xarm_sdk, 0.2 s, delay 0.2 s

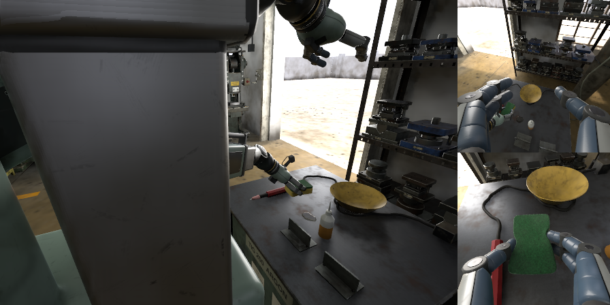R 291 -722 82, -10 -74 -67, -99 14 0, 47, tips 0 -34 145, 12 29 146, -12 31 147. L 88 -620 554, 22 -87 -44, -97 -24 0, 68, tips 0 43 146, 12 -42 147, -12 -42 147. Camera -293 -175 540, 85 -36 -37, -40 -92 -3
right.set_servo_cartesian([291.1, -722.1, 81.9, -179.6, -48.0, -98.1])
right.set_gripper_position(316)
right.move_thumb(0.0, -33.8, 145.4)
right.move_index(11.5, 29.2, 146.5)
right.move_middle(-11.5, 31.1, 146.8)
left.set_servo_cartesian([88.5, -620.2, 554.2, -179.7, -64.1, -76.1])
left.set_gripper_position(458)
left.move_thumb(0.0, 43.3, 145.7)
left.move_index(11.5, -41.8, 146.6)
left.move_middle(-11.5, -41.8, 146.6)

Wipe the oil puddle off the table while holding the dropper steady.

right.set_servo_cartesian([291.2, -722.0, 82.0, -179.6, -48.0, -98.1])
right.set_gripper_position(216)
right.move_thumb(0.0, -29.2, 144.6)
right.move_index(11.5, 26.8, 146.2)
right.move_middle(-11.5, 27.5, 145.8)
left.set_servo_cartesian([88.5, -620.0, 535.3, -179.7, -64.1, -76.1])
left.set_gripper_position(462)
left.move_thumb(0.0, 43.5, 145.7)
left.move_index(11.5, -41.7, 146.6)
left.move_middle(-11.5, -41.7, 146.6)
